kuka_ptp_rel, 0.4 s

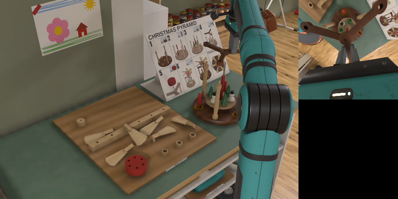R joints 64 8 73 1 99 75, 354 -594 276, 1 1 -100, 65 -76 0, 15. Camera -6 620 848, 43 -72 -55, -86 -52 0

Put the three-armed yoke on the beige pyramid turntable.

PTP_REL {A1 0.25, A2 -0.35, A3 2.30, A4 0.20, A5 -1.91, A6 0.08}
GRIP(0.1)
